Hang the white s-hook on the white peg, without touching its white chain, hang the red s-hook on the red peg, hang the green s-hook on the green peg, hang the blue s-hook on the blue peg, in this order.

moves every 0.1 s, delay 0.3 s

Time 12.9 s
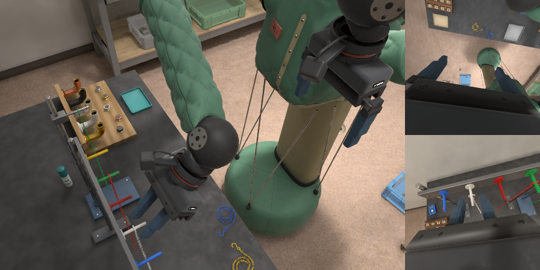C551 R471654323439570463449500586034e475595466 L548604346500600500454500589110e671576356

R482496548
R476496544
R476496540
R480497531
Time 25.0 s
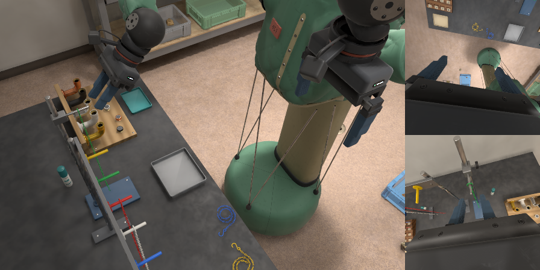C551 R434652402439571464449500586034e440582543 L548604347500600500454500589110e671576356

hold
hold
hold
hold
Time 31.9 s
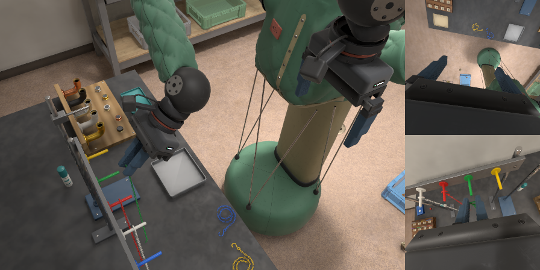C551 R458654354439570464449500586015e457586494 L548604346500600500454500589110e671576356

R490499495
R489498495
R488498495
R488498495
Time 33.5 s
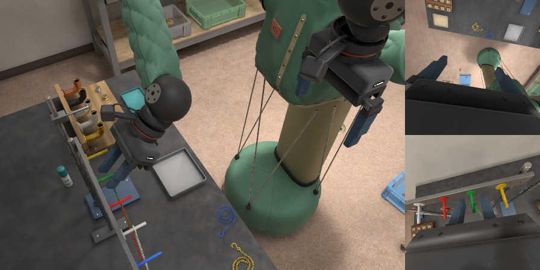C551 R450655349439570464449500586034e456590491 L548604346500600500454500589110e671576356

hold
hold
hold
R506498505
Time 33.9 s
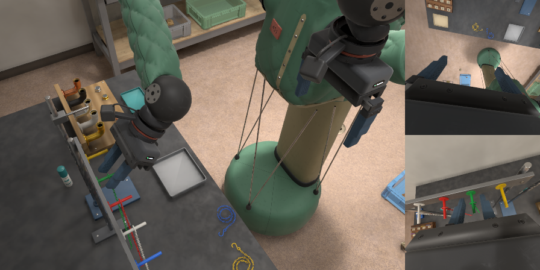C551 R450655349439570464449500586034e456590491 L548604346500600500454500589110e671576356

R511498508
R520498513
R527499517e505495498
R536501522501500498500e505494499
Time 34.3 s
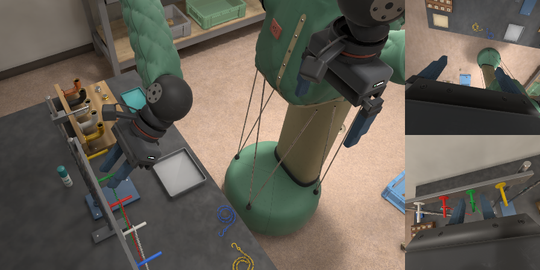C551 R451655350439570464449500586034e456589491 L548604346500600500454500589110e671576356

R544503525502499496500
R549509526504498493500
R550516525506497491500
R548525522507496490500
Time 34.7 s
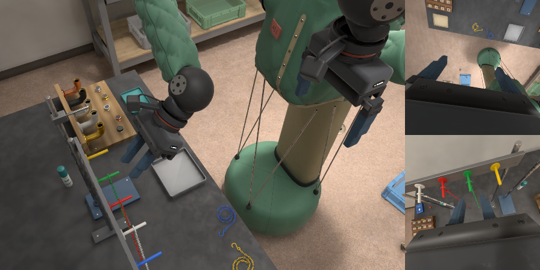C551 R460655355439571464449500586034e457585494 L548604346500600500454500589110e671576356

R547531519507496489500
R544538515507496489500
R539542510507497489500
R535548505507496489500e497534474
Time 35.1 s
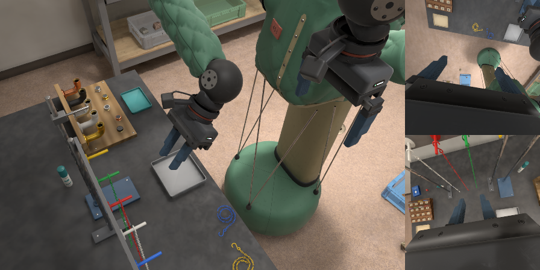C551 R482663366451580467445500583034e456585495 L548604347500600500454500589110e671576356

R531551502507496490500
R525551499507496490500
R522552498508496490500
R519553497508496490500
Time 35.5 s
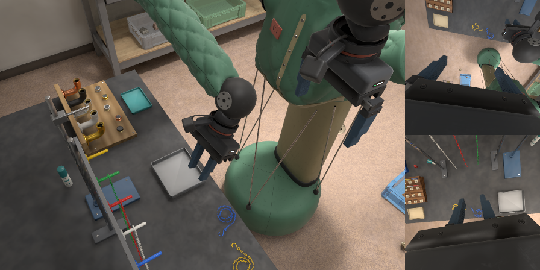C551 R498681369465590473440500580034e454595489 L548604346500600500454500589110e671576356

R518554497507497491500
R516553497507497491500
R515553498507496491500
R513554499507496491500
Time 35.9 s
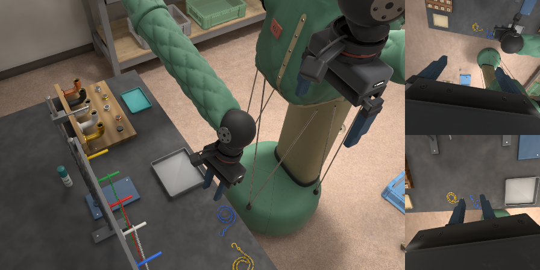C551 R506703367479596483436500577034e453611480 L548604346500600500454500589110e671576356

R511554499507496491500e505549482
R508552500507497492500
R506546500506497494500
R504538501504498496500
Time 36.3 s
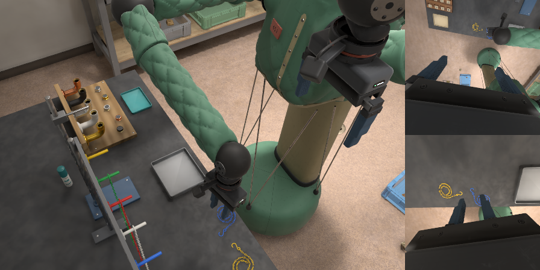C551 R512726366492599492433500574034e453629473 L548604346500600500454500589110e671576356

R502531501
R501521501500500499500
R501513501
R500506501
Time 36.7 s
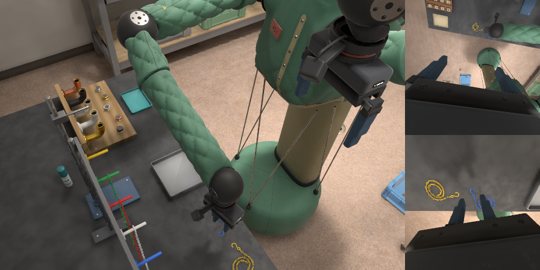C551 R514745365500600500430500571034e454644469 L548604346500600500454500589110e671576356

hold
hold
R501498502
R501499502500500500494
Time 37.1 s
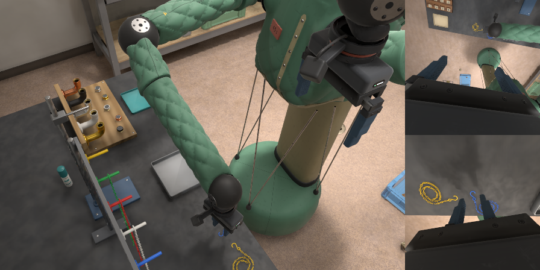C551 R514750365500600500430500572034e455649468 L548604347500600500454500589110e671576356

R501503501
R500508501
R500515501
R500519502
R501519502
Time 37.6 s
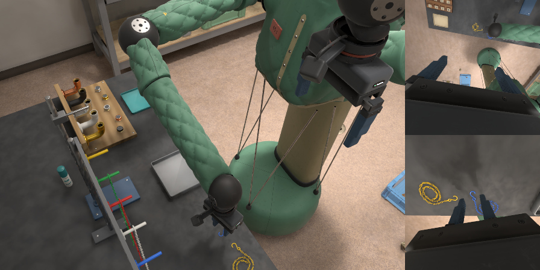C551 R514751365500600500430500572033e455650468 L548604346500600500454500589110e671576356

R500515501500500501500
R500510501
R501505501
R501502502
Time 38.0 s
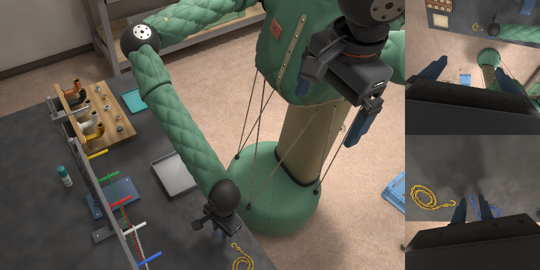C551 R514758365500600500430500571028e455654467 L548604346500600500454500589110e671576356

hold
R501500501500500500487
hold
hold
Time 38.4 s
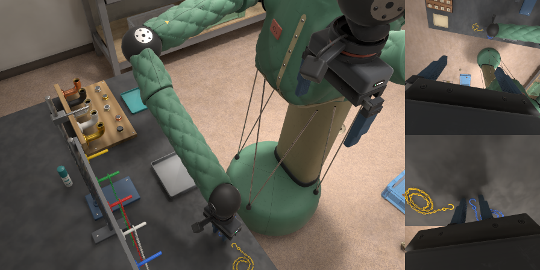C551 R514761365500600500430500572028e456656467 L548604347500600500454500589110e671576356

R500501502
hold
R500500502500499500495
hold
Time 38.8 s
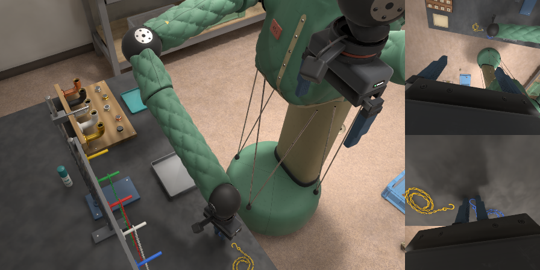C551 R514761365500600500430500572015e456656467 L548604346500600500454500589110e671576356

hold
hold
hold
Re503513497
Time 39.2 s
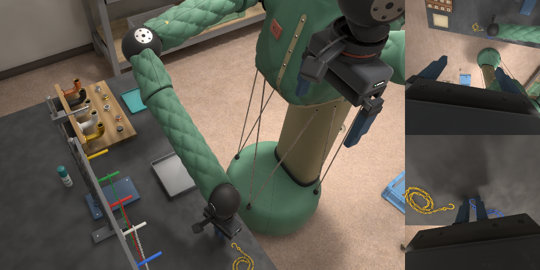C551 R514761365500600500429500571015e456656467 L548604346500600500454500589110e671576356

Re500524502
Re498535506
Re500539505
Re502539504
Re503540505
Re504541506
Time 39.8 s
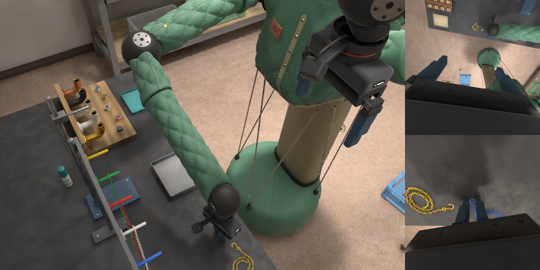C551 R514761365500600500429500571015e454662469 L548604346500600500454500589110e671576356

Re506541505
Re508538503
R501498501e507528502
R501494501
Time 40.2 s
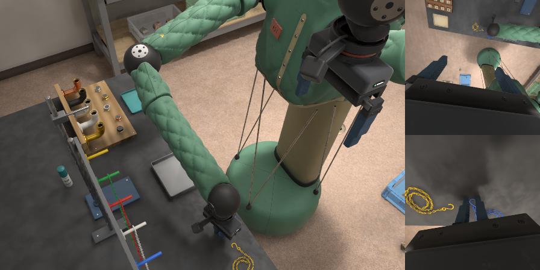C551 R514761365500600500430500571015e453677473 L548604346500600500454500589110e671576356

R501487501
R501480501
R500475501500501500500
R499470499
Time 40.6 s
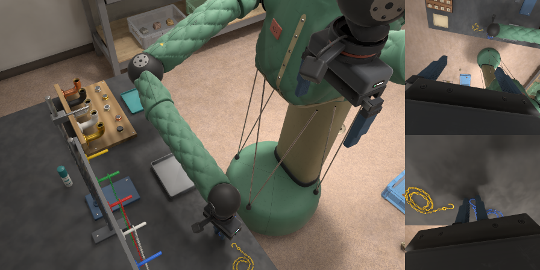C551 R514761365500600500429500571015e454687475 L548604346500600500454500589110e671576356

R498463497499501502500
R498458496497502503500
R497451495494503506500
R496447494492504508500e499471494
